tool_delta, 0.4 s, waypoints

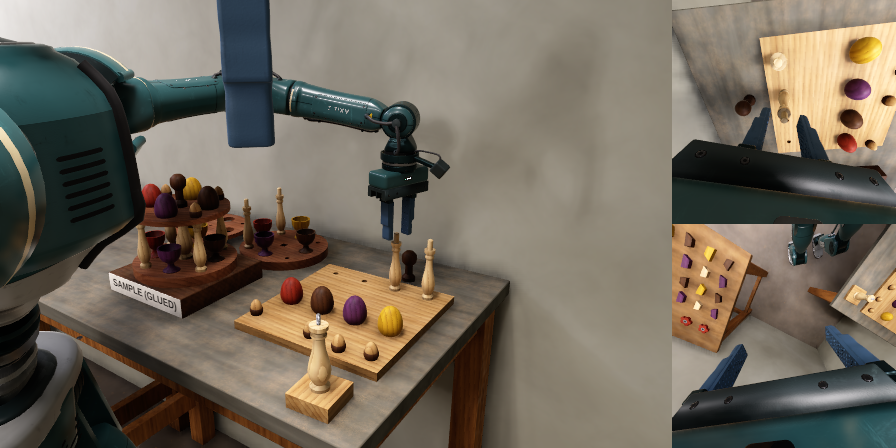R -47 36 308, 0 100 0, -13 0 99, 110. L 114 352 972, 0 100 0, -79 0 -61, 38. Base. Camera 492, 0 33 94, 100 1 0

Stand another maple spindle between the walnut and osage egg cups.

R500500500 L500500519500500500500
